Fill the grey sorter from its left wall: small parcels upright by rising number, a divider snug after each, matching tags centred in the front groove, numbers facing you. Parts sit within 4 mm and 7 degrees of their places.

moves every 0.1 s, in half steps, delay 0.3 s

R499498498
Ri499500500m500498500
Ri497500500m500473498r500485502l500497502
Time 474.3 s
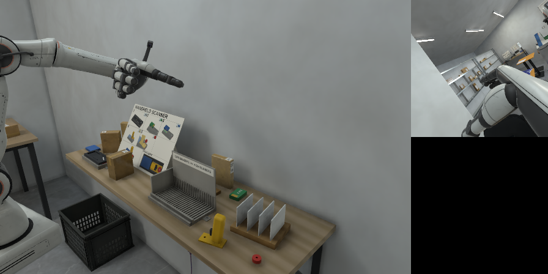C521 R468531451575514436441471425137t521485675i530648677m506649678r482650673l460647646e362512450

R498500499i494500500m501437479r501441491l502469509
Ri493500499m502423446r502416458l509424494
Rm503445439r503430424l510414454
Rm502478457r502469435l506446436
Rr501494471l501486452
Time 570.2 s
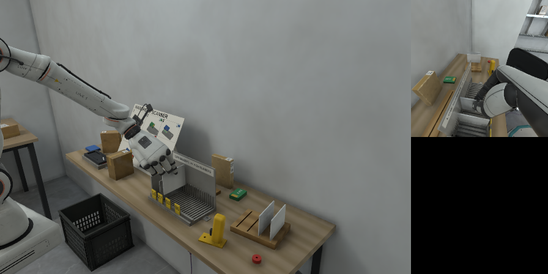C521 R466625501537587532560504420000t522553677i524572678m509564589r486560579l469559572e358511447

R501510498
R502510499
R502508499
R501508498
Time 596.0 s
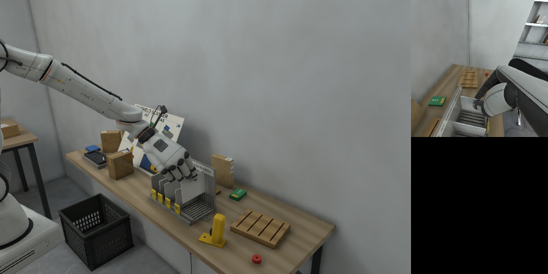C521 R485621481542587528560497420000t521556676i523576678m509564589r485560580l469560572e361511443

hold
hold
hold
hold
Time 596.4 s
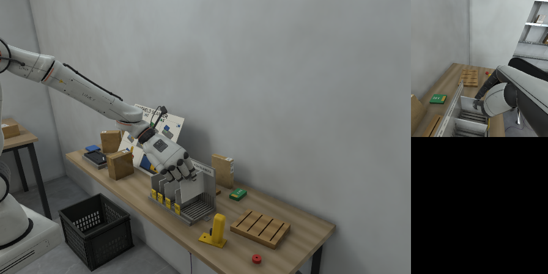C521 R484621481541587527560497420000t521556676i523576678m509564589r485560580l469560572e361511444

hold
hold
hold
R500500500
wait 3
R499500498502500501500
R497504497
R497508497501500502500
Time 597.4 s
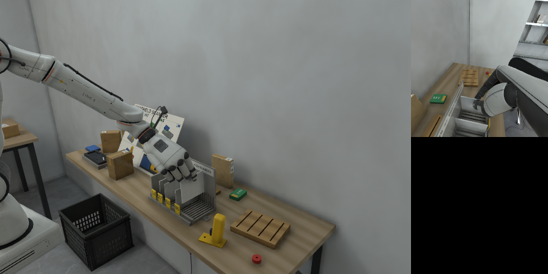C521 R485621482541587527560497420000t521556676i523576678m509564589r485560580l469560572e361511444

R499510498
R500510500
R501508502
R503508503
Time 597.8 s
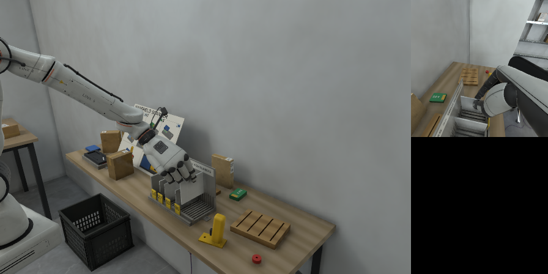C521 R484623481540587528560499420000t521556676i523576678m509564589r485560580l469560572e362511444

R502508501t502511496i502490496r500501499
R501508498
R501508498
R502510499
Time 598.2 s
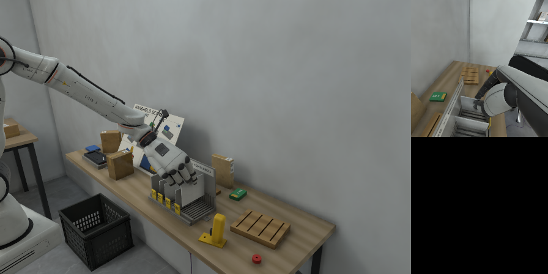C521 R485625482540587528560499420000t521556676i523576678m509564589r485560580l469560572e364512445

R502510499
R501508498
R500508500
R500510500
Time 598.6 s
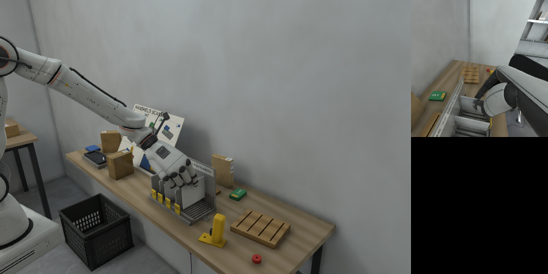C521 R486628482540587528560499420000t522557676i524576678m509564589r486561579l469560572e365512446

R500510500
R500508500
R501508502
R501508504
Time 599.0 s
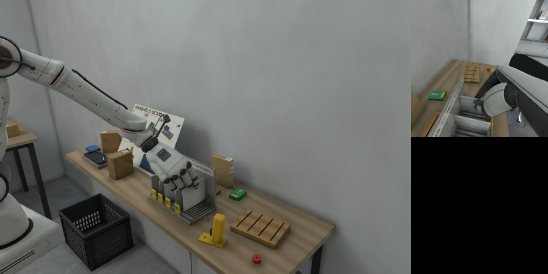C521 R486630482540587528560499420000t522557676i524576678m509564589r486561579l469560572e367513446

R499508502498500501500
R499508502
R499508502497500503500
R498508499
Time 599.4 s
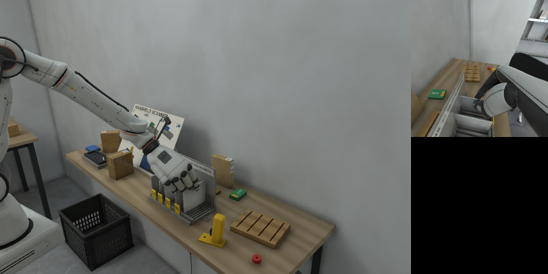C521 R486632482539587528560499420000t522557676i524576678m509564589r486561579l469560572e368513447

R499508498
R499508498
R498508499
R498508499
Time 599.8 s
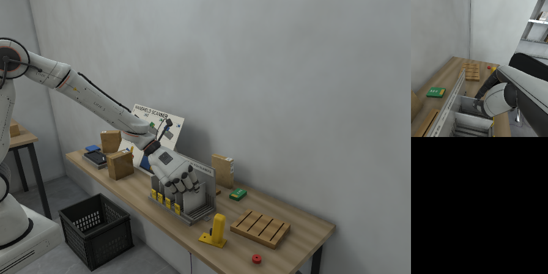C521 R486634483538589526560498420000t522557676i524576678m509564589r486561579l469560572e370514449

R498510499
R499506498
R498498499
hold
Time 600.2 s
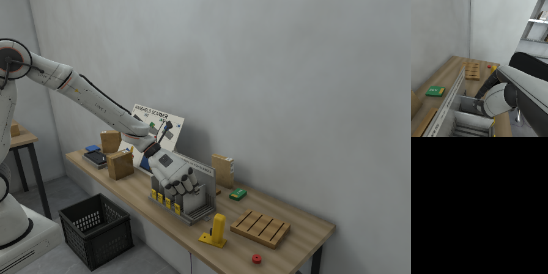C521 R486636483538589526560498420000t522557676i524576678m509564589r486561579l469560572e371515449

hold
hold
hold
hold
R499498498t502509497i501491497
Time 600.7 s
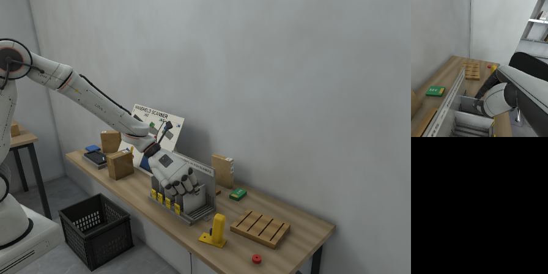C521 R486636482538589526560498420000t522557676i524576678m509564589r486561579l469560572e371515449

Rt501504499i501496499
R499496498t500499500i500501500
hold
R498496499t500499500i500502500
Rt500498500
Rt500497500i499504500
Rt500497500
Rt500497500i499504500m500500503r500497504l500500503
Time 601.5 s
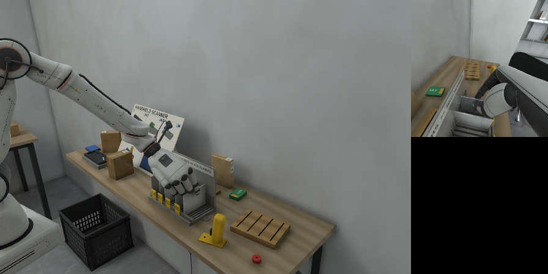C521 R486636482538589527560498420000t522555676i524578678m509564589r486561579l469560572e371515449

R500496500i499503500m500498510r500497509l501497507
R500486500t500498500m500499507r500498506l502495506
R498474499500498500500t500498500i499502500m500497507r500499503l501498506
R491468504496490501500m499498505r500500503l500501504
